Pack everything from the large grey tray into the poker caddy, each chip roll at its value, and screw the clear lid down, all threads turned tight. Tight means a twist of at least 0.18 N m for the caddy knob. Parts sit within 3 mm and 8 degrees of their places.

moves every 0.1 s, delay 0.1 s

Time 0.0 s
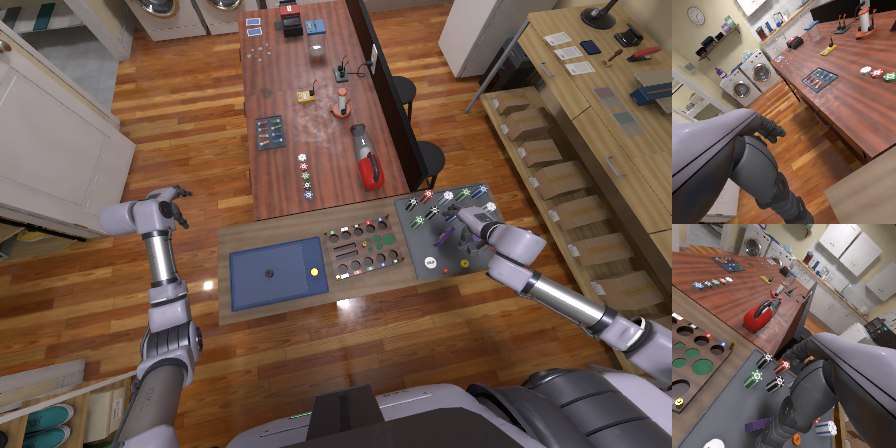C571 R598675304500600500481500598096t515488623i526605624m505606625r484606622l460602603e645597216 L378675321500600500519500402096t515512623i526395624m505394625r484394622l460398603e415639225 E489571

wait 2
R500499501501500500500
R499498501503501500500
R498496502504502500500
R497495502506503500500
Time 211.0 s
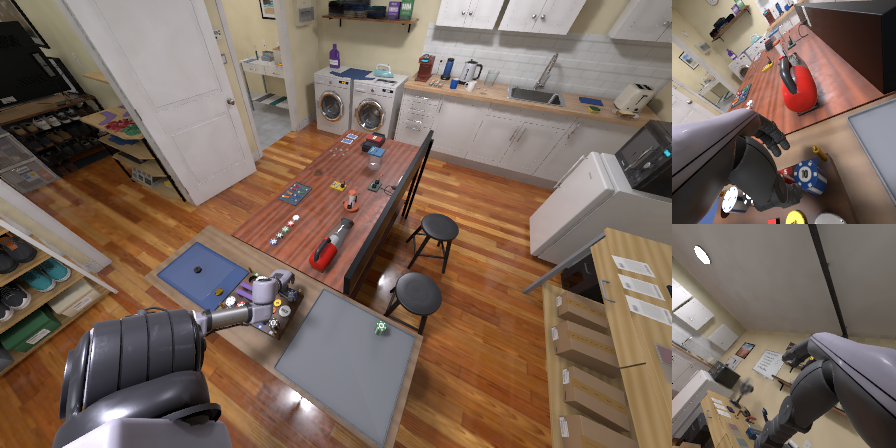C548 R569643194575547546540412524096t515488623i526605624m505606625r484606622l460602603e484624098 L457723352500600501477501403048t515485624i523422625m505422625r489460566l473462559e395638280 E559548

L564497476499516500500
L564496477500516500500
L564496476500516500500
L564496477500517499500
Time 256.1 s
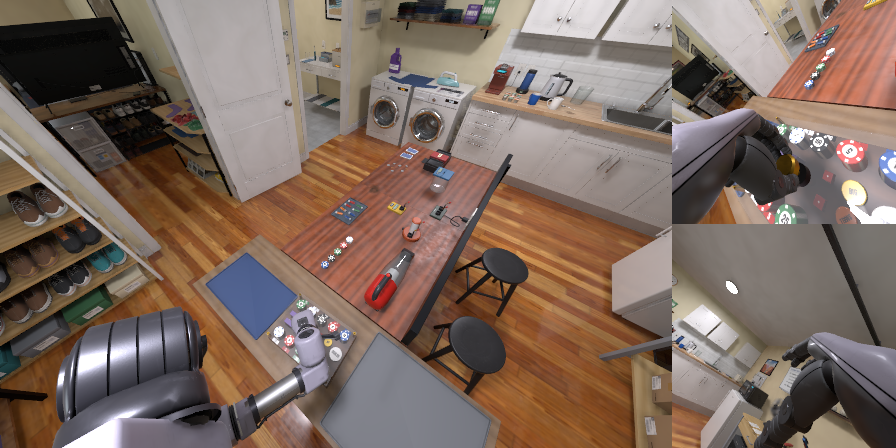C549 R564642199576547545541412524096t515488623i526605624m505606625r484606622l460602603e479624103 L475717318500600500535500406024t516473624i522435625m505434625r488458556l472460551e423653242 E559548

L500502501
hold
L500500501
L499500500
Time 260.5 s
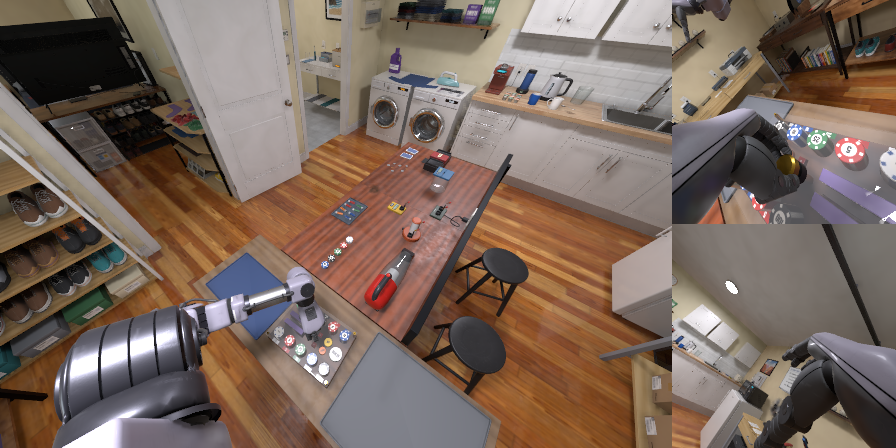C549 R564642199576547545541412524096t515488623i526605624m505606625r484606622l460602603e479624104 L474720317501600500478500597024t516474624i522435625m505434625r488457556l472460551e412646296 E559548

L502499500499523501500
hold
hold
hold
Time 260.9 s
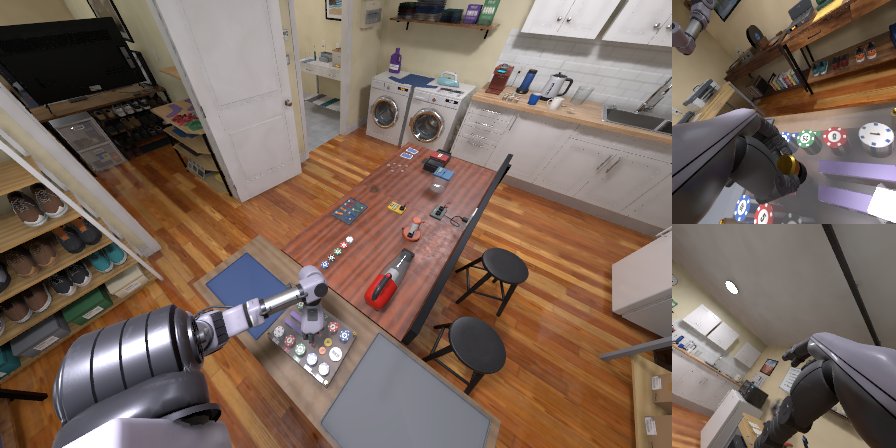C549 R564642199576547545541412524096t515488623i526605624m505606625r484606622l460602603e479624103 L474719317500600499498501600024t516474624i522435625m505434625r488457556l472460551e418649294 E559548

L502500500t500487497i500506499m500506498
Lt500499500i500501500m500501500
Lt500501500i500499500m500499500
L501500500501500500500
Lt499500500i500499500m500499500
Lt500501500m500499500
L501500500t500504500i500495500m500495500
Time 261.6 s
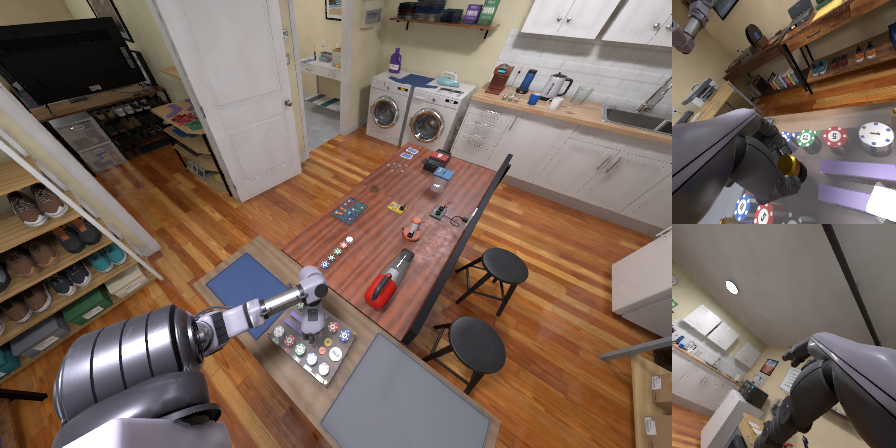C549 R564643199576547545541412524096t515488623i526605624m505606625r484606622l460602603e479624103 L475720317500600500498500600029t516476625i522433626m505432626r488457556l472460551e418649294 E559548

L501500500500497500500t499508499i501491499m500492499r500502504l500501504
L500500500500485500500t499506500i501491500m500493500r500501505l501503505
L499500500500471500500t499503500i500496500m500496500r500501505l501502506
L499500499500458500500r500501505l500501505
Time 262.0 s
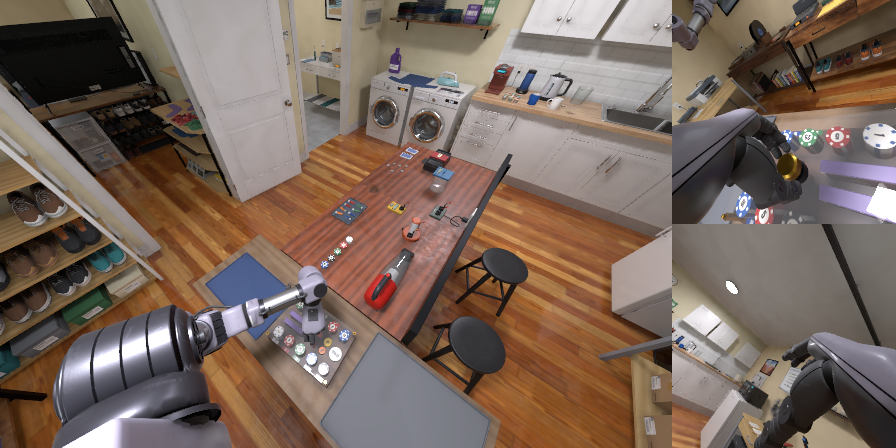C549 R564642199576547545541412524096t515488623i526605624m505606625r484606622l460602603e479624103 L475720317499600500478499598044t515483624i523423625m505424625r488458561l473462556e413647296 E559548

L500500499500451499500t500499500r500501505
L500500499500448499500r500501504l500500502
L500500500500448499500
L500500500500447499500
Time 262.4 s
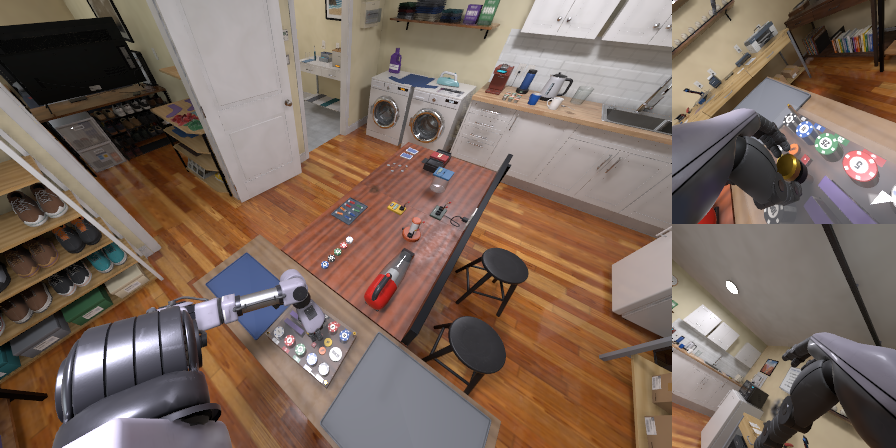C549 R564642199576547545541412524096t515488623i526605624m505606625r484606622l460602603e479624103 L475720317499600500426499567043t515482624i523424625m505424625r489460565l473462559e396637295 E559548

L500500500500447499500
L500500499500447499500
L500500499501447499500
L500500499502448499500
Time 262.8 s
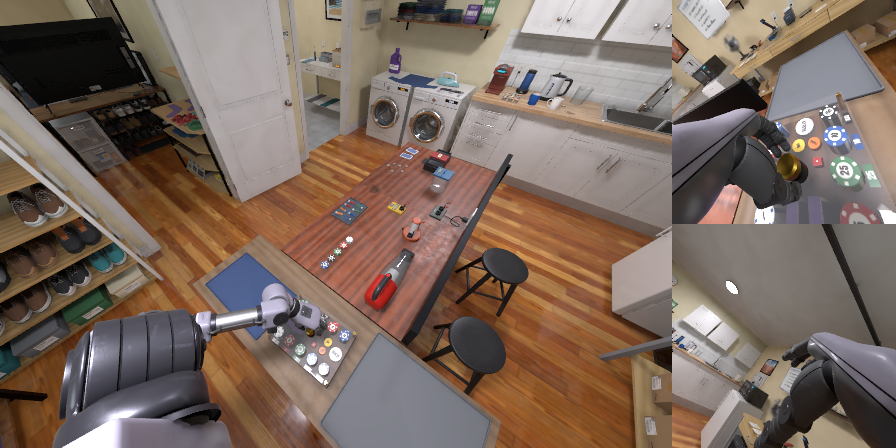C549 R564643199576547545541412524096t515488623i526605624m505606625r484606622l460602603e479624103 L475720317499600499400499499043t515482624i523424625m505424625r489460566l473462559e389638278 E559548

L501500499502447499500
L501500499501447500500
L501500500501447500500
L500500500501447500500
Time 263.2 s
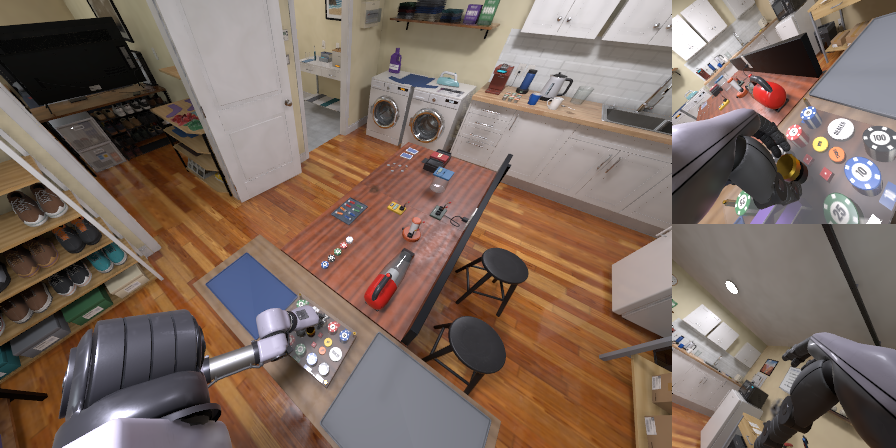C549 R564642199576547545541412524096t515488623i526605624m505606625r484606622l460602603e479624103 L475720317500600498426499433043t515482624i523424625m505424625r489460566l473462559e397644254 E559548

L500500500502447500500
L500500500502448501500
L500500500501447501500
L500500500501453501500
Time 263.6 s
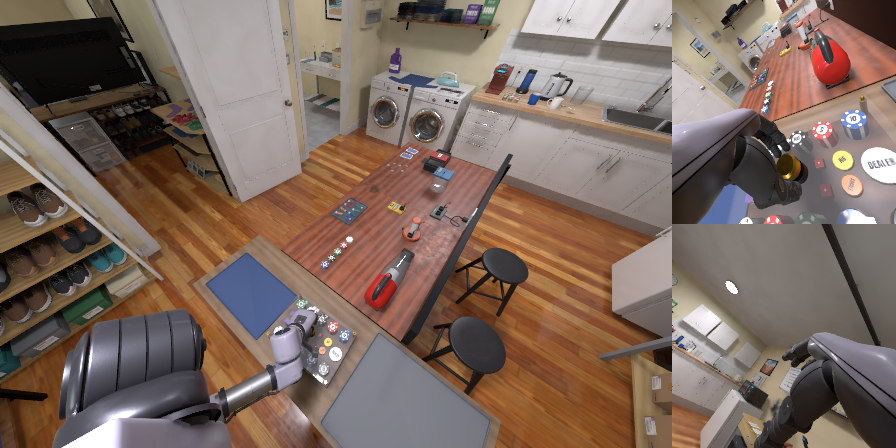C549 R564642199576547545541412524096t515488623i526605624m505606625r484606622l460602603e479624104 L475720318501600500499500400043t515482624i523424625m505424625r489460566l473462559e413650243 E559548

L500499500501461501500
L500500500500477501500
L500500500
hold
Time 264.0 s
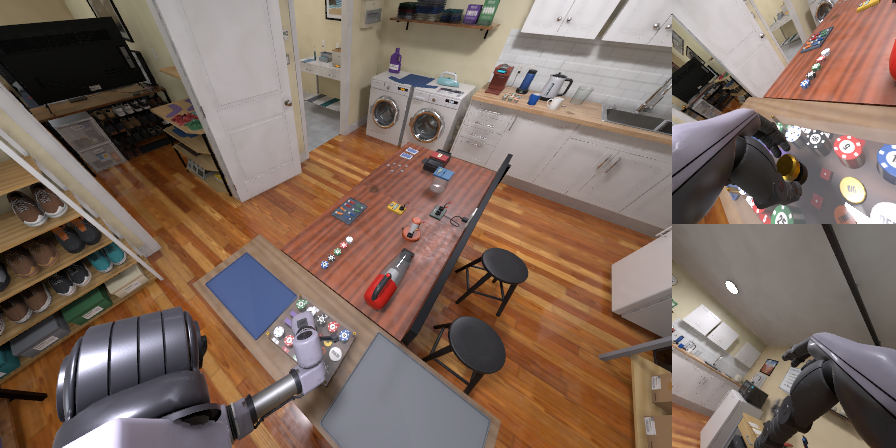C549 R564642199576547545541412524096t515488623i526605624m505606625r484606622l460602603e479624103 L475719318501600500534500406043t515482624i523424625m505424625r489460566l473462559e422653242 E559548

hold
Lt500498500i500502500m500502500
Lt500495500i500505500m500505500
Li500505500m500505500
Lt500495500i499505500m500505500
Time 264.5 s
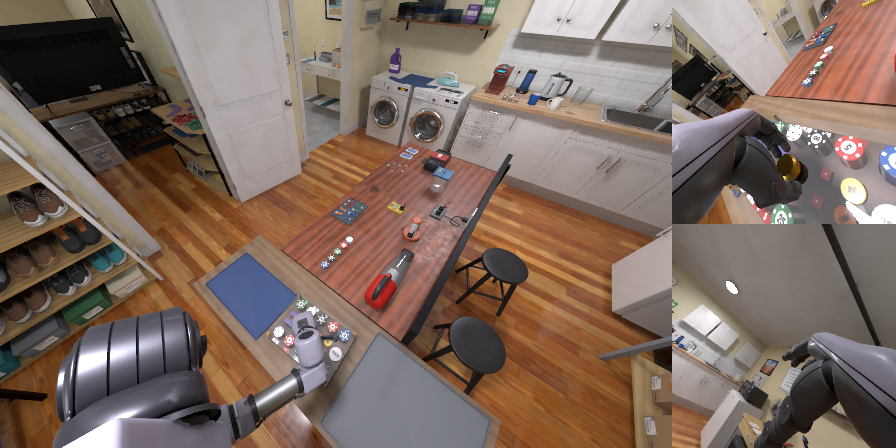C549 R564642199576547545541412524096t515488623i526605624m505606625r484606622l460602603e479624103 L475719318500600500534500406037t515479624i523427625m505427625r489460566l473462559e423653242 E559548

Lt500496500i499505500m500505500
Lt500496500i499505500m500505500
Lt500501500i499506500m500505500
Lt500499500i500501500m500501500
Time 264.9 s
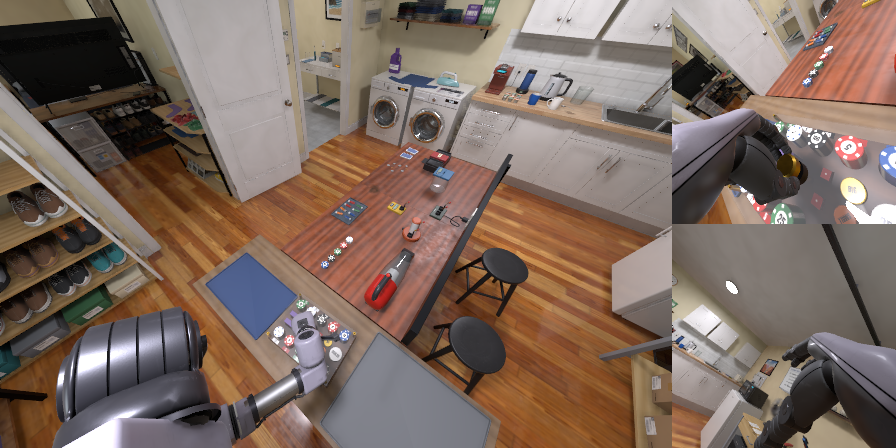C549 R564642199576547545541412524096t515488623i526605624m505606625r484606622l460602603e479624103 L475719318500600500534500406029t515477625i522433626m505433626r489460566l473462559e423653242 E559548

Lt501492499i500504499m500503499r500500499
Lt501485497i500506498m500505498r500500497l500500498
L500500499500502500500t502481495i499509497m500508497
L500500500500514500500r500500497l500500497
L500500500500529500500t502482495i499511497m500509497r500500497
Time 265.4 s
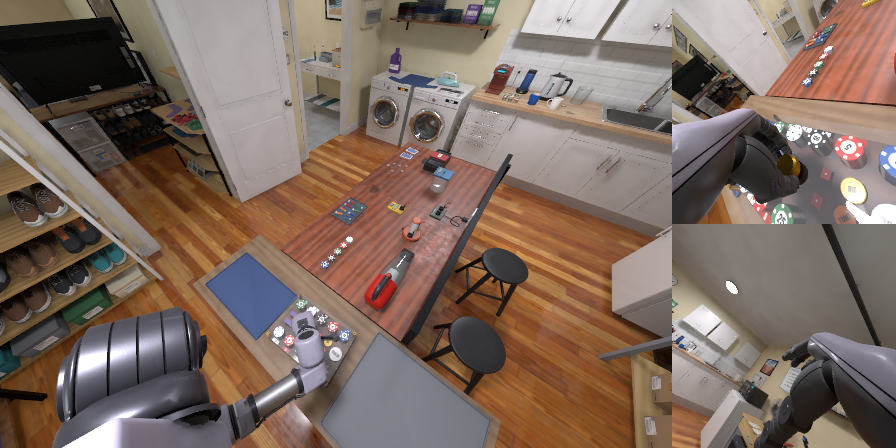C549 R564642199576547545541412524096t515488623i526605624m505606625r484606622l460602603e479624103 L475720318500600500528500404025t515474624i522433625m505434625r489460563l473462557e421652242 E559548

L500500500500542500500l500500498
L500500500500550500500r500500497l500500498
L500500500500552499500
L500500500500552499500r500499497l500499498
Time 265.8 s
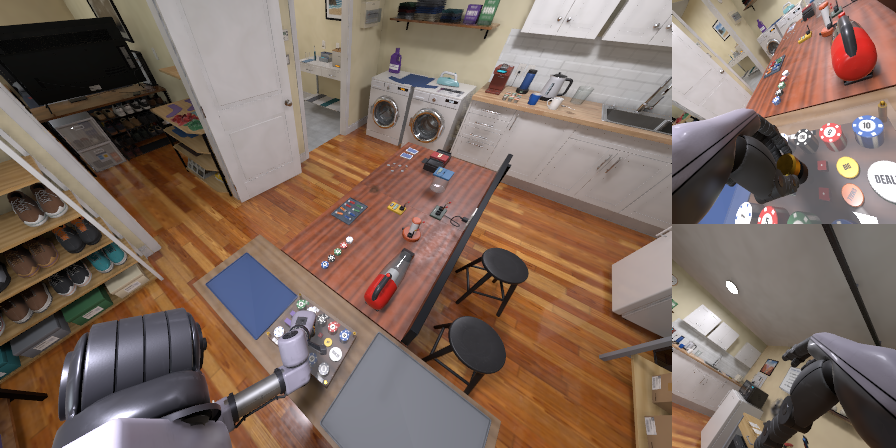C549 R564643199576547545541412524096t515488623i526605624m505606625r484606622l460602603e479624103 L475720318499600500472500404025t515474624i522433625m505434625r489460560l473462555e405647246 E559548

L500500500500552499500
L500500500499552499500r500499498l500499498
L500500500499553499500
L500500500499554500500
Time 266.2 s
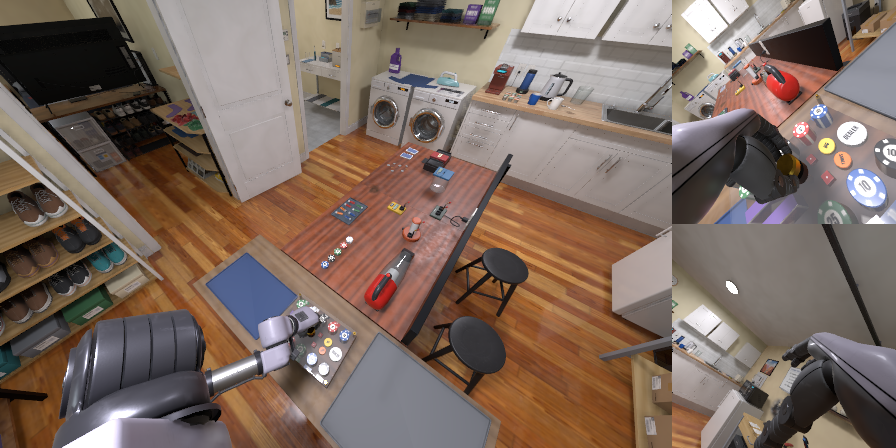C549 R564643199576547545541412524096t515488623i526605624m505606625r484606622l460602603e479624103 L475720317500600500416500446025t515474624i522434625m505435625r488458557l473461553e392641264 E559548

L500500500500554500500t501482495r500499499l500499499
L500500500499553500500
L500500500499553500500
L500500500498552500500
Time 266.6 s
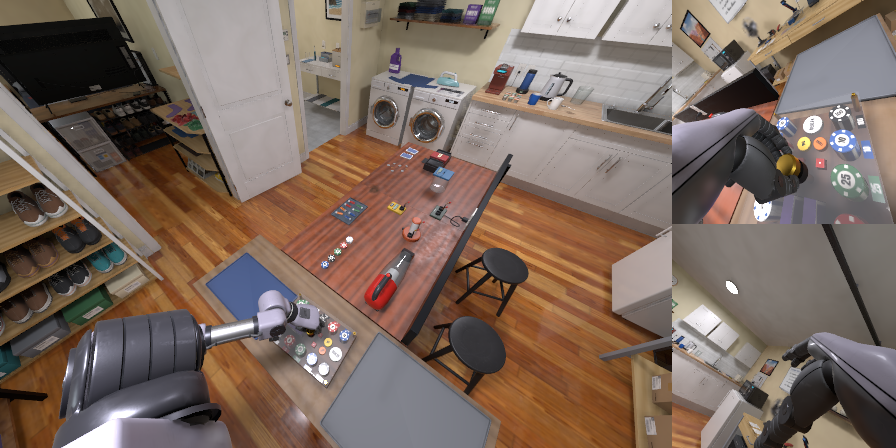C549 R564643199576547545541412524096t515488623i526605624m505606625r484606622l460602603e479624103 L475720317500600501402499518025t515474624i522434625m505435625r488458556l472460552e390636288 E559548

L500500500498552500500
L500500500499552500500
L500500500499553500500
L500500500499553501500
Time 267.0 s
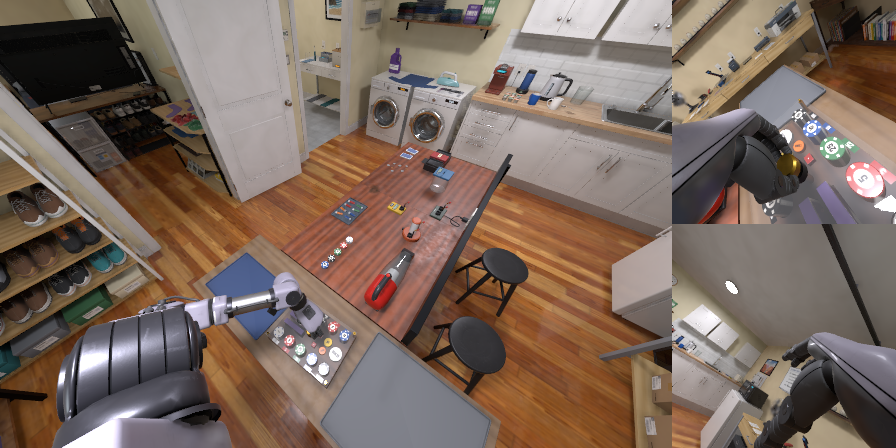C549 R564643199576547545541412524096t515488623i526605624m505606625r484606622l460602603e479624103 L475720317501600501439500579025t515474624i522434625m505435625r488457556l472460551e403641297 E559548

L500500500499546501500
L500500500499537501500
L500500500499522501500
L500500499500509501500
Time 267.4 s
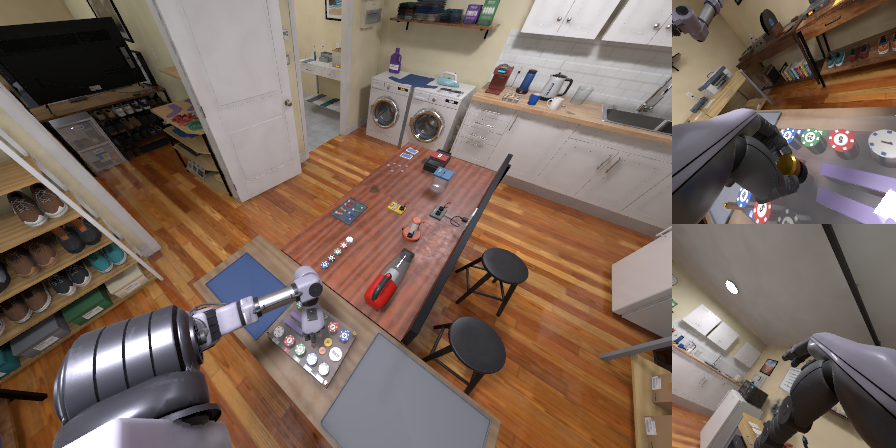C549 R564642199576547545541412524096t515488623i526605624m505606625r484606622l460602603e479624104 L475720317501600500494500600025t515474624i522434625m505435625r488457556l472460551e417649295 E559548

L500500499500502501500
hold
hold
L500500500t501486497i499507499m500506498
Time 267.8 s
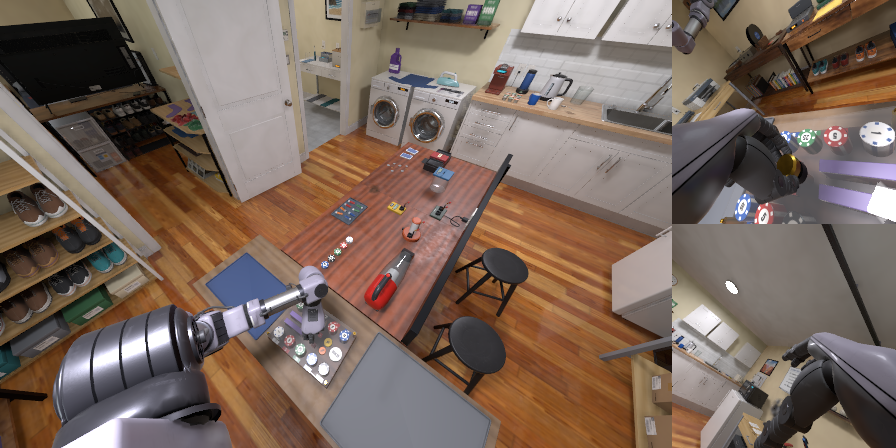C549 R564643199576547545541412524096t515488623i526605624m505606625r484606622l460602603e479624103 L475720317500600500497500600027t515475625i522433625m505434625r488457556l472460551e418650294 E559548

Lt500495499i500502499m500502499
Lt500501500i500499500m500499500
hold
Lt500501500i500499500m500499500
Lm500499500
Lt500503500i500497500m500497500
L500500500500498500500t500506500i501494500m500492500r500501503l500501502
L500500500500485500500t500507500i501493500m500492500r500502506l500501504
L500500500500470500500t500503500r500503507l501502505
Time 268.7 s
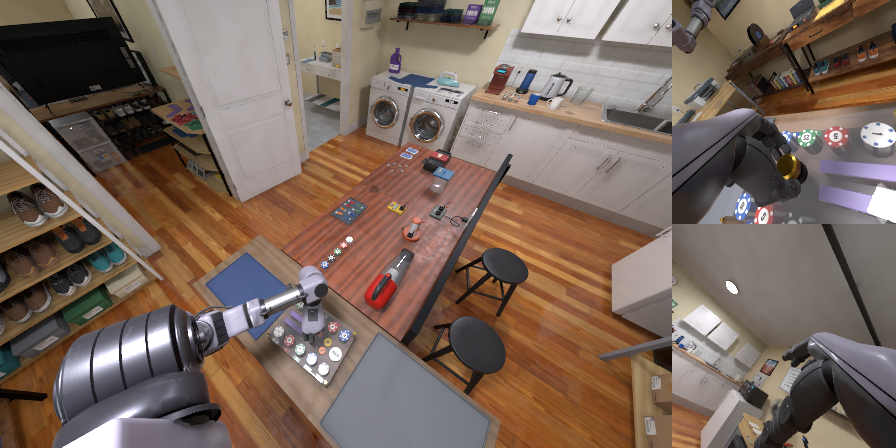C549 R565642199576547545541412524096t515488623i526605624m505606625r484606622l460602603e479624103 L475720317500600500490500599040t515482625i523427626m505426626r488459559l473461553e416649295 E559548

L499500500500458500500r500501506l500501505
L500500500500451500500r500500504l500501504
L500500499500448499500
L500500499500447499500
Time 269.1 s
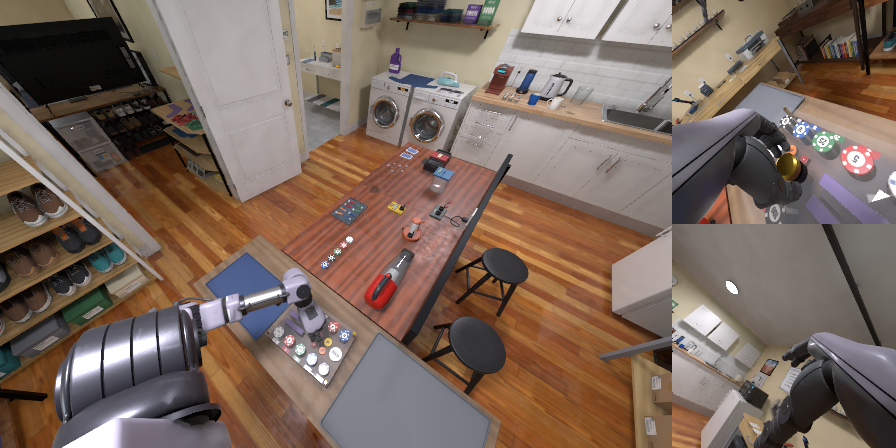C549 R564642199576547545541412524096t515488623i526605624m505606625r484606622l460602603e479624103 L475720317499600500432499573043t515482625i523424625m505424626r489460565l473463559e400639297 E559548

L500500500500448499500r500500501
L501500500501448499500
L500500499501448499500
L500500498501447499500
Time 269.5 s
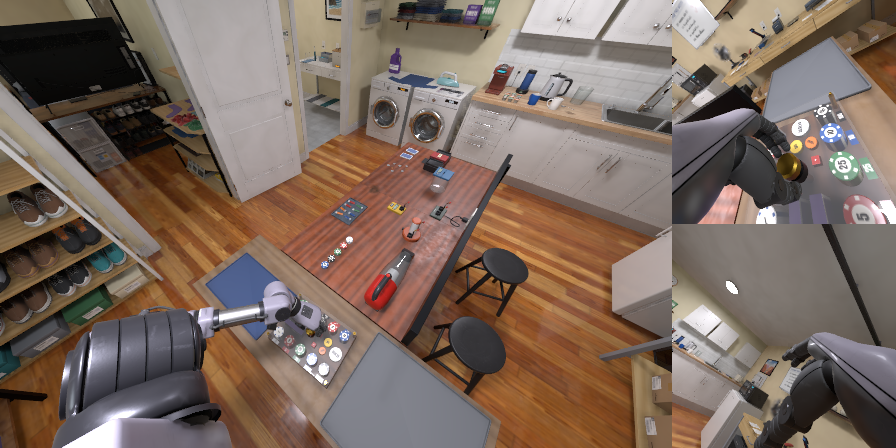C549 R564643199576547545541412524096t515488623i526605624m505606625r484606622l460602603e479624103 L475720317499600499400499499043t515482625i523424625m505424626r489460566l473463559e389636284 E559548

L500499500501447499500
L501499500501448499500
L501500500502447500500
L501500499502447500500
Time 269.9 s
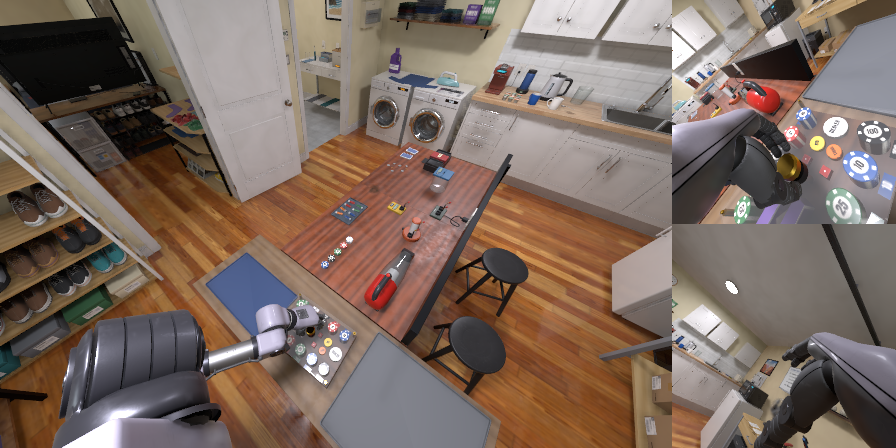C549 R564643199576547545541412524096t515488623i526605624m505606625r484606622l460602603e479624104 L475720318500600499427499432043t515482625i523424625m505424626r489460566l473463559e394643259 E559548

L501500499501447500500
L500500500501448500500
L500500501501447501500
L500500500501449501500
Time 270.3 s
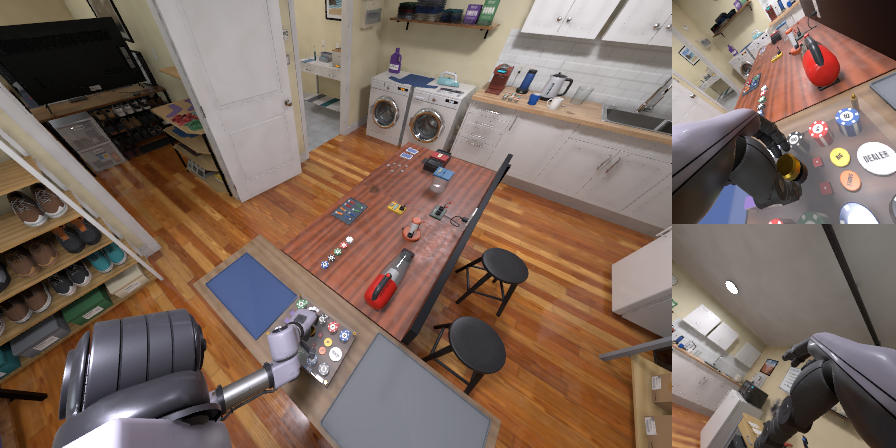C549 R564642199576547545541412524096t515488623i526605624m505606625r484606622l460602603e479624104 L475720318501600499490499400043t515482625i523424625m505424626r489460566l473463559e409649244 E559548

L501500500501454501500
L500500500501461501500
L500499500501477501500
hold
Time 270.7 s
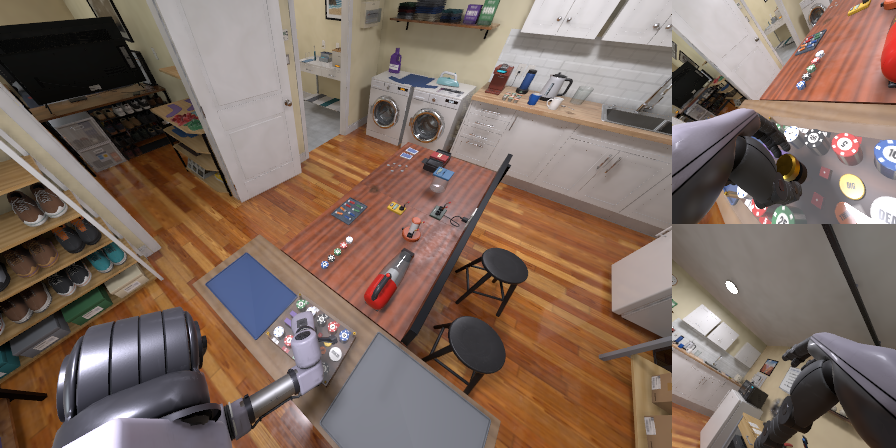C549 R564642199576547545541412524096t515488623i526605624m505606625r484606622l460602603e479624104 L475720318501600500534500406043t515482625i523424625m505424626r489460566l473463559e422653242 E559548

hold
hold
Lt500498500i500502500m500502500
Lt500494500i500505500m500505500
Li500505500m500505500
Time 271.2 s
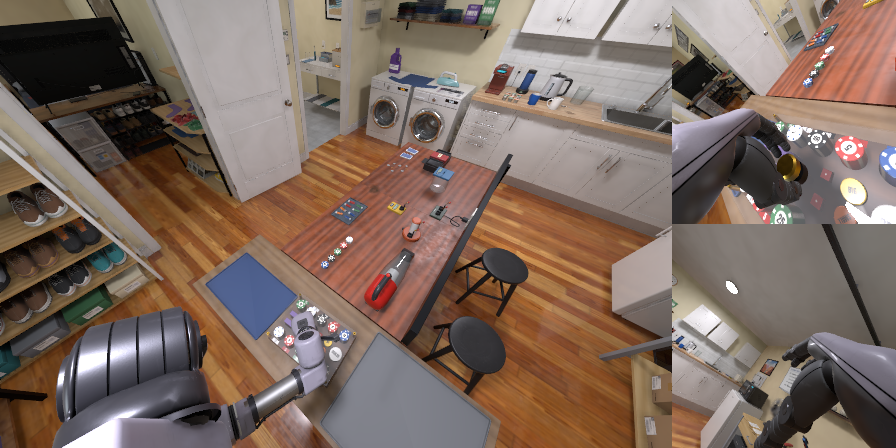C549 R564642199576547545541412524096t515488623i526605624m505606625r484606622l460602603e479624103 L475720318500600501535500406041t515481625i523425625m505425626r489460566l473463559e423653242 E559548

Lt500495500i499505500m500506500
Lt500495500i499505500m500506500
Lt500500499i499505500m500506500
Lt500501500i499506500m500506500
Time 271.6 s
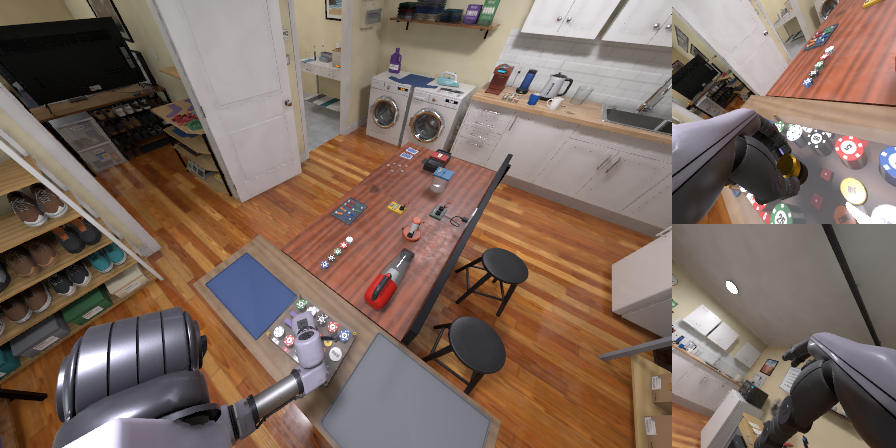C549 R564642199576547545541412524096t515488623i526605624m505606625r484606622l460602603e479624103 L475720318500600501535500406029t515476625i522432626m505433626r489460566l473463559e423653242 E559548

Lt501495499i500502499m500502499
Lt501487498i500504499m500503498r500500498l500500499
Lt502480496i500506498m500506497r500500497l500500497
L500500500500502500500t501481495i499508498m500508497
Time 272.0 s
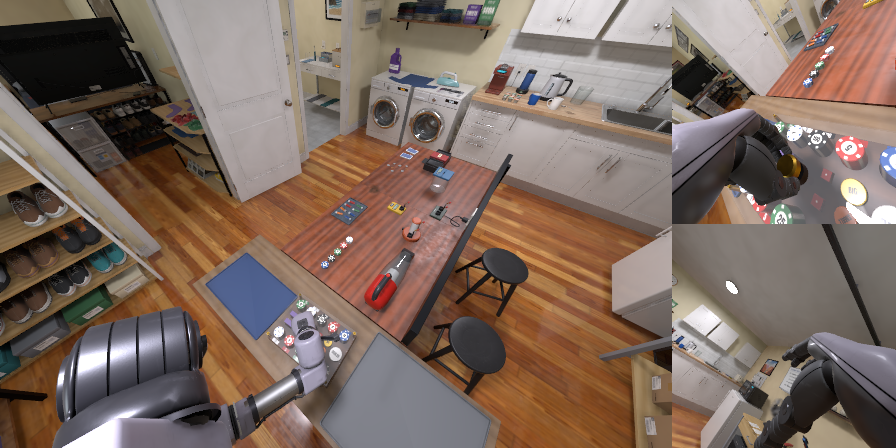C549 R564642199576547545541412524096t515488623i526605624m505606625r484606622l460602603e479624103 L475720318500600500535500406027t515475624i522433625m505434625r489460565l473463559e423653242 E559548

L500500501500515500500t501481495i499509498m500509497r500500497
L500500501500530500500t501482495i499510497r500500497l500500498
L500500500500542500500l500500498
L500501500500549500500i499509498r500500497l500500498
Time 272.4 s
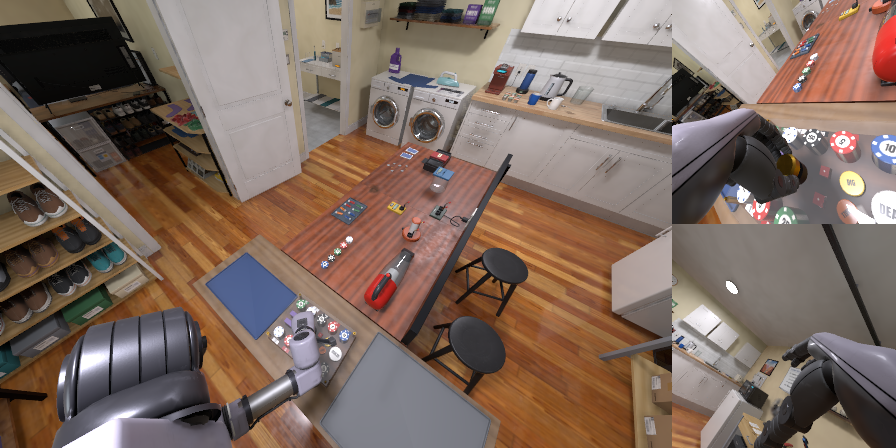C549 R564642199576547545541412524096t515488623i526605624m505606625r484606622l460602603e479624103 L475720318500600500508500400025t515474624i522434625m505434625r489460561l473463555e414650242 E559548

L500500500500552500500l500499498
L499500500500554499500
L500500501500552499500r500499498l500499498
L500500501499551499500
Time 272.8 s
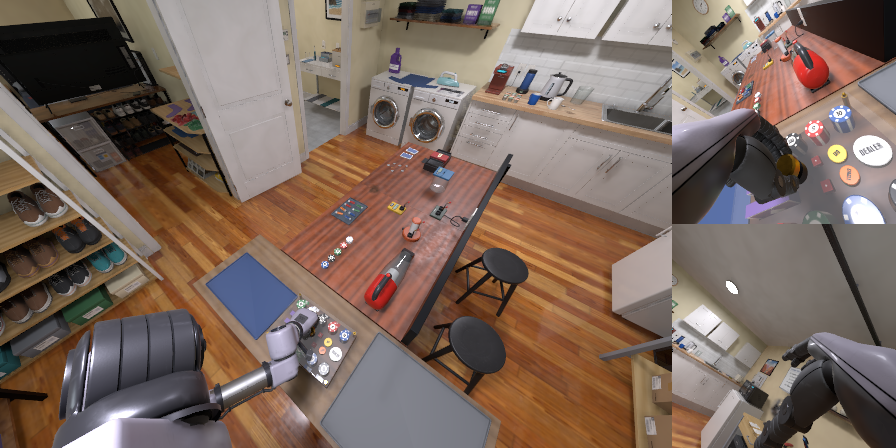C549 R564643199576547545541412524096t515488623i526605624m505606625r484606622l460602603e479624103 L475720317500600500440500420025t515474624i522434626m505434625r489460559l473462553e398644253 E559548

L500500501499552500500
L500500501500553500500r500499499l500499499
L500501500500554500500
L500501500499553499500
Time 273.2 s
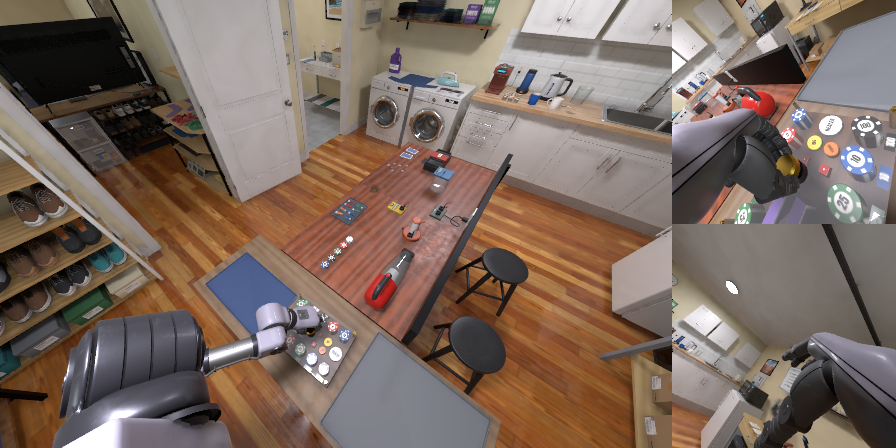C549 R564643199576547545541412524096t515488623i526605624m505606625r484606622l460602603e479624103 L475720317499600501402500481025t515475625i522434626m505435625r488458557l472461551e389638276 E559548

L500500501498553500500
L500500500498553500500
L500501500499553500500
L500500500499552500500
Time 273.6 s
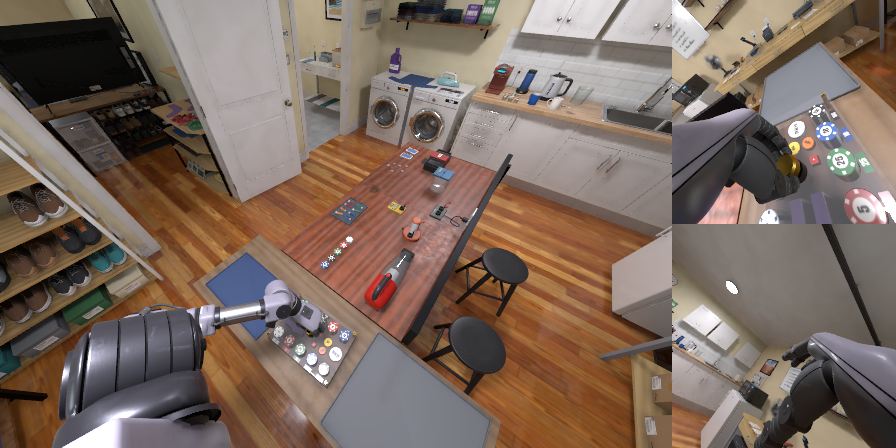C549 R564643199576547545541412524096t515488623i526605624m505606625r484606622l460602603e479624103 L475720317500600501415499553025t515475625i522434626m505434625r488458556l472461551e395637295 E559548

L500500500499552500500
L501501500499552501500
L501501500499546501500
L501500500499538501500
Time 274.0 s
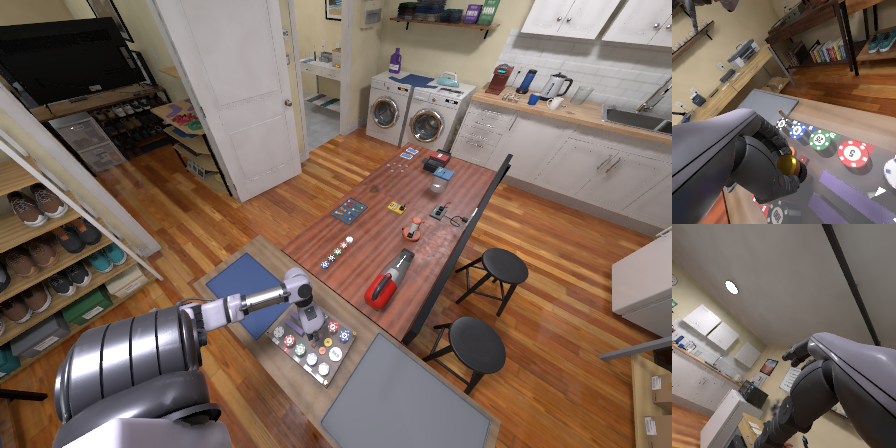C549 R564642199576547545541412524096t515488623i526605624m505606625r484606622l460602603e479624104 L475720317500600501470500595025t515475625i522434626m505434625r488458556l472461551e412646296 E559548

L501500500499523501500
L501500499500509501500
hold
Lt500484496i500507498m500507498r500499499l500499499
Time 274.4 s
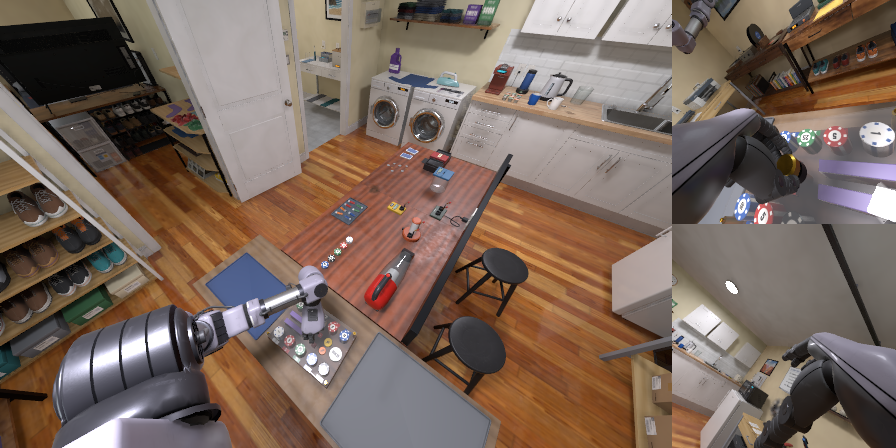C549 R564642199576547545541412524096t515488623i526605624m505606625r484606622l460602603e479624103 L475720317500600500498500600025t515475625i522434626m505435625r488458556l472461551e418650294 E559548

Lt500487497i500506498m500506498l500499500
Lt500496499i500502499m500502499r500500501
Lt500501500i500499500m500499500r500501501l500501501
Ll500501500
Li500499500m500499500
L500501500t500500499i500499500m500499500
Lt500502500i500497500m500497500
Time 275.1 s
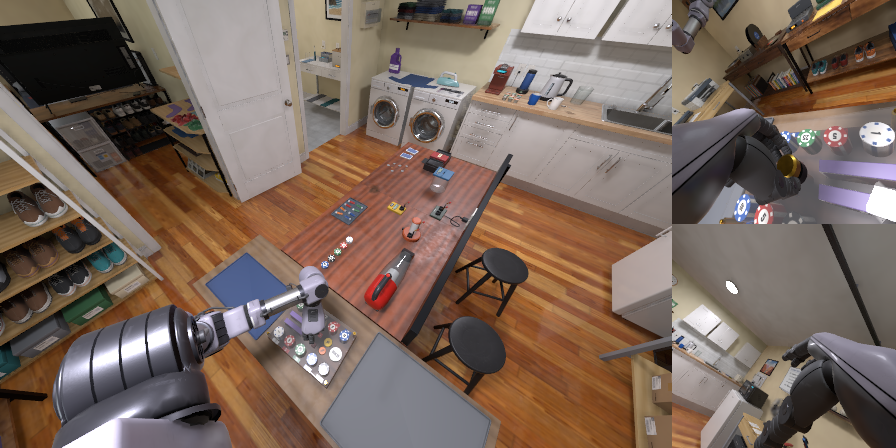C549 R564643199576547545541412524096t515488623i526605624m505606625r484606622l460602603e479624103 L475720317500600500498500600029t516477625i522433625m505433625r488458557l472461551e418650294 E559548

L500500500t500506500i501493500m500493500r500501502l500501502
L500500500500497500500t499508500i501492500m500492500r500501505l500501504
L500500500500485500500t499504500r500501505l500501505
L500500500500470500500t500501500r500501506l500501505
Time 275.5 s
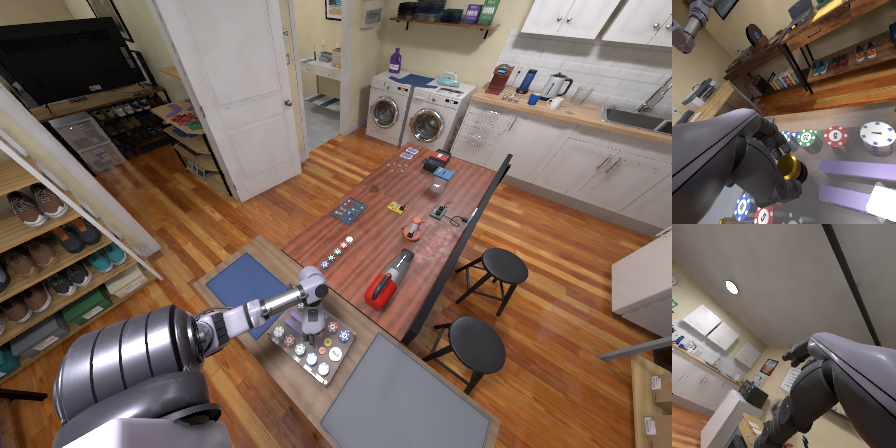C549 R564642199576547545541412524096t515488623i526605624m505606625r484606622l460602603e479624103 L475720317500600500494500600043t515483625i523425626m505426626r488459560l473462554e416649295 E559548

L499500500500458500500t500498500l500501504
L499500500500452499500r500500503
L500500500500448499500r500500502l500500502
L500500500500447499500
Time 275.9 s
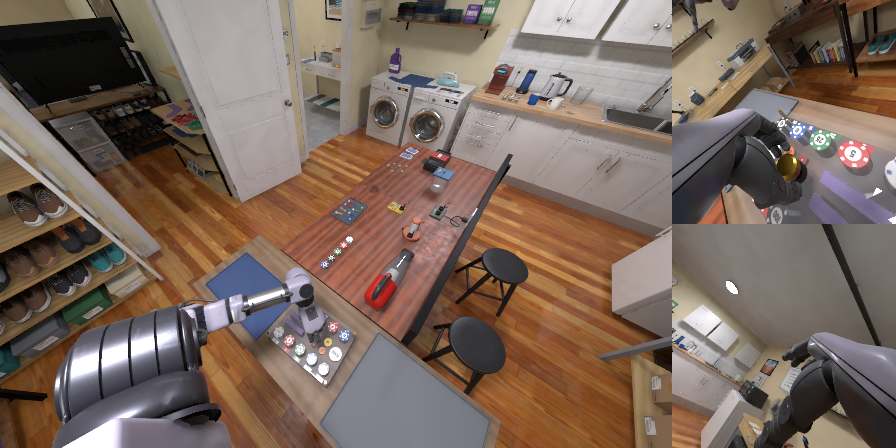C549 R564643199576547545541412524096t515488623i526605624m505606625r484606622l460602603e479624103 L475720317499600500440499580043t515482624i523424626m505424626r489460565l473463559e400640297 E559548

L500500499500446499500
L500500499500447499500
L501500499501448499500
L501499499501448499500
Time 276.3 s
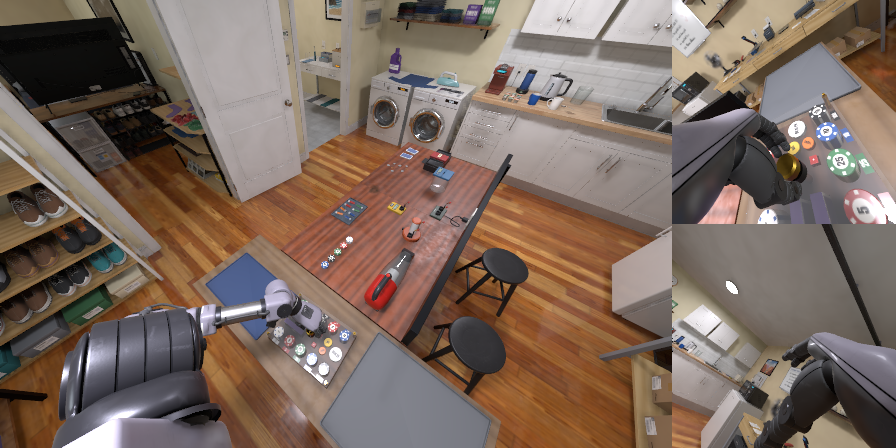C549 R564643199576547545541412524096t515488623i526605624m505606625r484606622l460602603e479624103 L475720318499600499400499509043t515482624i523424626m505424626r489460566l473462560e390637284 E559548

L500500499501447499500
L500500500502447499500
L501500500502448500500
L501500499501447500500
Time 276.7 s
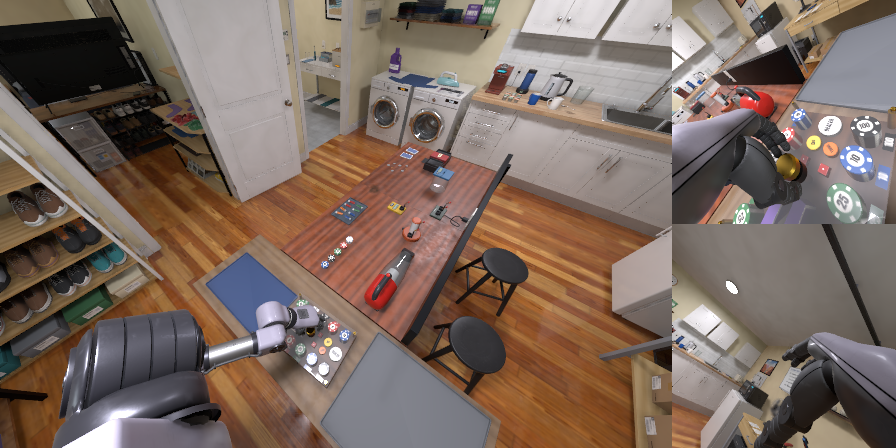C549 R564642199576547545541412524096t515488623i526605624m505606625r484606622l460602603e479624104 L475720318500600499415500447043t515482624i523424626m505424626r489460566l473462560e394643259 E559548

L501500500501448500500
L500500500502446500500
L500500500502446501500
L500500500501449501500
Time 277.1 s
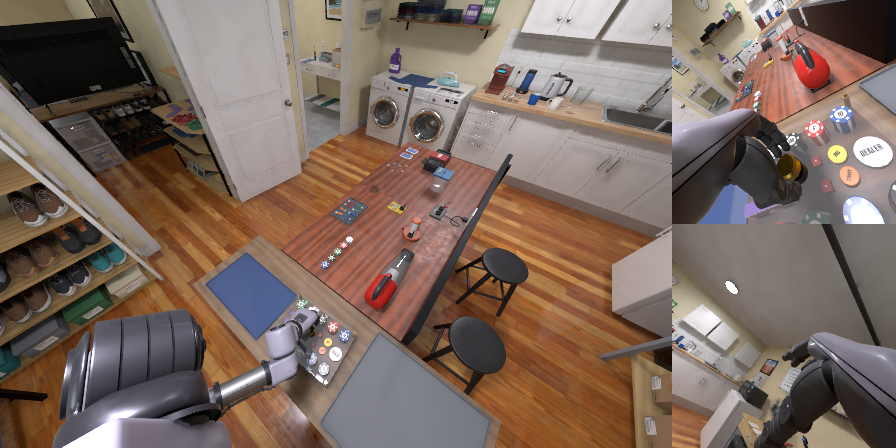C549 R564642199576547545541412524096t515488623i526605624m505606625r484606622l460602603e479624104 L475720317501600499473500404043t515482624i523424626m505424626r489460566l473462560e409649244 E559548

L501499501501454501500
L500500500501463501500
L500500499500477501500
L500500500500490501500
